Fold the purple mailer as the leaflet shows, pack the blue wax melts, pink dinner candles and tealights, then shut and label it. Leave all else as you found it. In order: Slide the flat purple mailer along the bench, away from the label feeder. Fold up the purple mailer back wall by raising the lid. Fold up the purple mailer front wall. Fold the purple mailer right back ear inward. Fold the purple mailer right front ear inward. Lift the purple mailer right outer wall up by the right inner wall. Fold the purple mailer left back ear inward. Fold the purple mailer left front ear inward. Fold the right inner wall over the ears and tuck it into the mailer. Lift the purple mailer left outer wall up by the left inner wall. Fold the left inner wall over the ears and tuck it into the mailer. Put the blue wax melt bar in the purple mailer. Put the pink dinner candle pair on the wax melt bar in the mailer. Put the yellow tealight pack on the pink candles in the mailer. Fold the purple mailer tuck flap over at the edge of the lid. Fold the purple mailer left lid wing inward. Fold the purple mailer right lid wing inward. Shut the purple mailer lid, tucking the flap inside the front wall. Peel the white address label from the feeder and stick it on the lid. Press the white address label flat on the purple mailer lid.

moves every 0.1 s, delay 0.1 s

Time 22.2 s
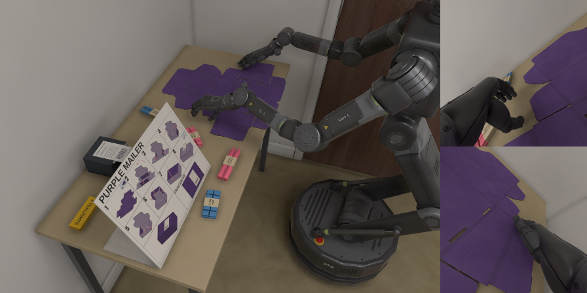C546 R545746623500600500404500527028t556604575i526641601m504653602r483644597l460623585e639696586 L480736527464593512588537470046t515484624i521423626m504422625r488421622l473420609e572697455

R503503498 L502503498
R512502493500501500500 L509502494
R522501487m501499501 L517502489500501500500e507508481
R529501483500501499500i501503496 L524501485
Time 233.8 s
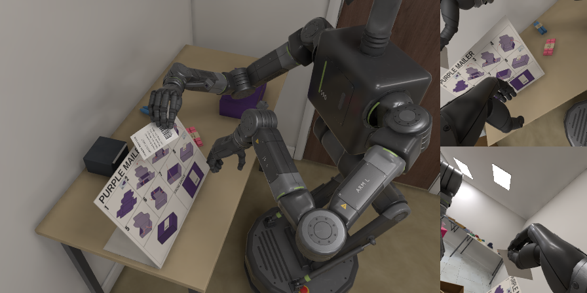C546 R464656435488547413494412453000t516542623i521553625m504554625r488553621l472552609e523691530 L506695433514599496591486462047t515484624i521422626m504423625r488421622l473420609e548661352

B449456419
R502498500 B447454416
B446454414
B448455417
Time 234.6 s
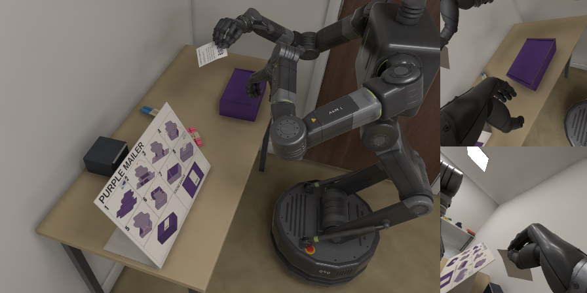C546 R507656535451547427474412461000t516542623i521553625m504554625r488553621l472552609e601691593 L543695514511599490565486425047t515484624i521422626m504423625r488421622l473420609e544661423

Rt501505499i500493497m500498499 B467470444
B472474454
B478479464
B485485475
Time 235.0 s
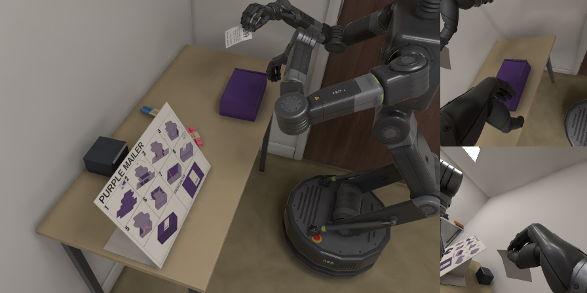C546 R528656560441547434469412465000t516541624i522553625m504554625r488553621l472552609e629691604 L561695535509599489554486417047t515484624i521422626m504423625r488421622l473420609e550661444

Rt502507498 B492492486
hold
hold
hold
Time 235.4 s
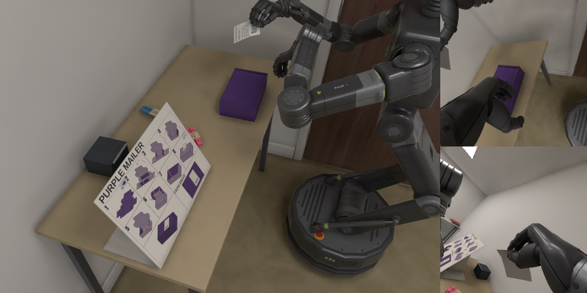C546 R531656563440547436468412466000t516542624i522553625m504554625r488553621l472552609e634691606 L564695538509599489552486416047t515484624i521422626m504423625r488421622l473420609e551661448

hold
hold
hold
hold
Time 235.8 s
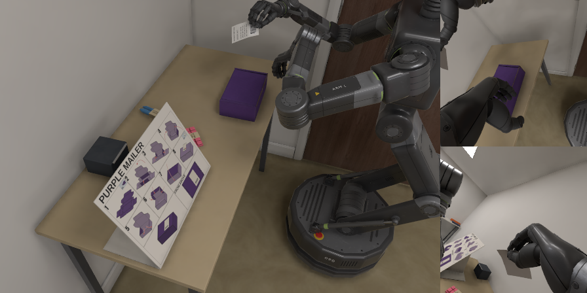C546 R531656563440547436468412466000t516542624i522553625m504554625r488553621l472552609e634691606 L564695538509599489552486416047t515484624i521422626m504423625r488421622l473420609e551661448

hold
hold
hold
hold
R502521499495505499500 L477504498500504500500
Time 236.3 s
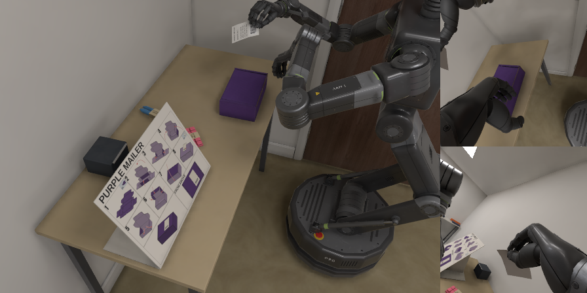C546 R531656563440547436468412466000t516542624i522553625m504554625r488553621l472552609e634691606 L564695538509599489552486416047t515484624i521422626m504423625r488421622l473420609e551661448

R502543499490510497500 L452510496500508500500
R501561498486513496500 L433514493500510500500
R500559498485513496500 L432514493501510500500
R501560498485513496500 L432513493501510501500
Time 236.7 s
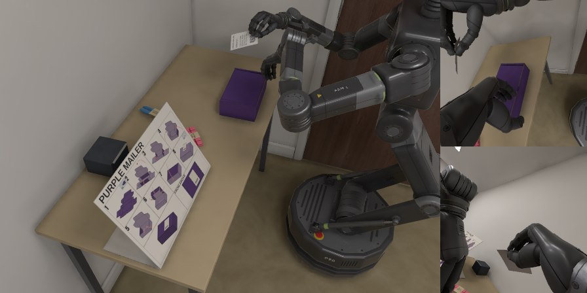C546 R531671563434541438462410481000t516542624i522553625m504554625r488553621l472552609e644703596 L547699536508599488543485411047t515484624i521422626m504423625r488421622l473420609e551661442

R502560499486513496500e526530455 L433513494501510501500
R502560499486514496500e522525451 L434513494500510501500
R502556499487513496500e517519451 L438512495500510501500
R501538499491509498500e510511464 L458508496500507501500
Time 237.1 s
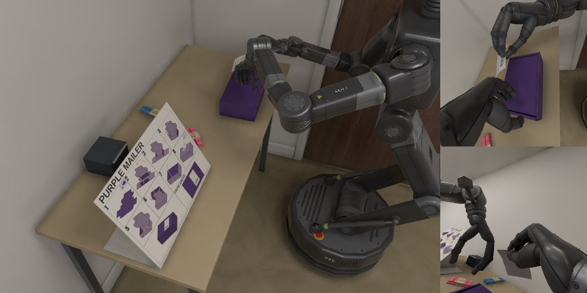C546 R531694563425533443456411506000t516542624i522553625m504554625r488553621l472552609e652714578 L521705534507599487532486406047t515484624i521422626m504423625r488421622l473420609e551660446

R501516499e503504484
Re500501498 L498500499
hold
hold
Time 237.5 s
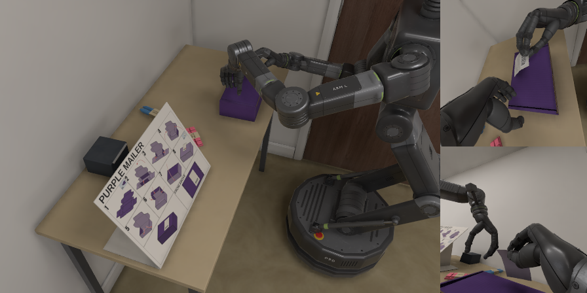C546 R531701563422531445455412513000t516542624i522553625m504554625r488553621l472552609e653715573 L513706533506599487527486405047t515484624i521422626m504423625r488421622l473420609e551660447

hold
hold
R501498501 L502499501
hold
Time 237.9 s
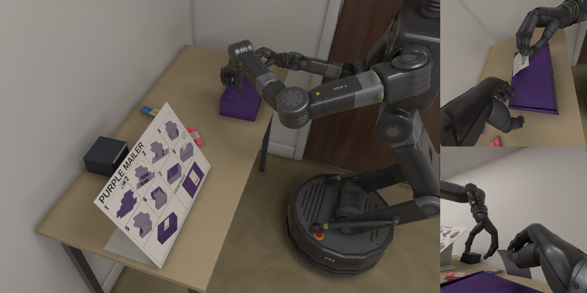C546 R531701563422531445455412513000t516542624i522553625m504554625r488553621l472552609e653715574 L513706533505599487528486405047t515484624i521422626m504423625r488421622l473420609e550660447

hold
hold
R499507501500499500500
R498514502500498500500
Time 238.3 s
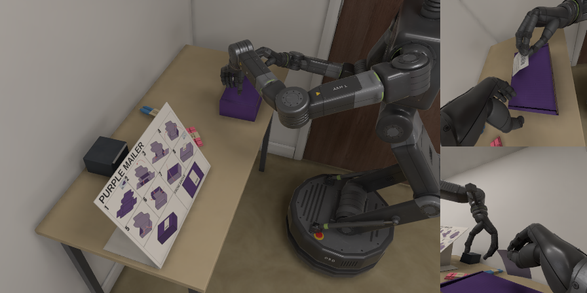C546 R531701563422531445455412513000t516542624i522553625m504554625r488553621l472552609e653715574 L513706534505599487528486405047t515484624i521422626m504423625r488421622l473420609e550660448

R500519501500498500500
R503517500
R507517498
R509516498 L502499503
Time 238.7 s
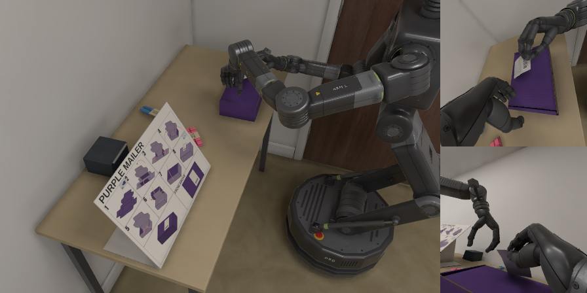C546 R531708564423531444455412512000t516542624i522553625m504554625r488553621l472552609e652715571 L513706534505599487528486405047t515484624i521422626m504423625r488421622l473420609e550660448

R510515497 L504504519
R508512499 L506509537
R506509500 L509513551
L508513552
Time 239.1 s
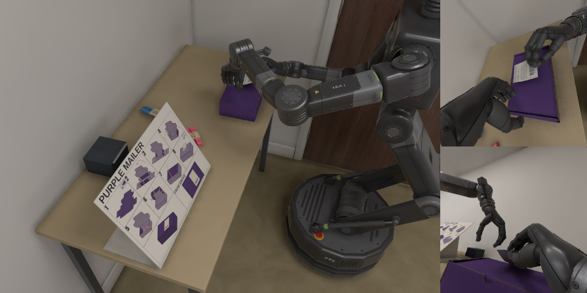C546 R534713563423531444455412512000t516542624i522553625m504554625r488553621l472552609e654716569 L514709542506599487527486405047t515484624i521422626m504423625r488421622l473420609e551662458

L509514546
R501498499 L508515537e506502536
L506517524
L504516514
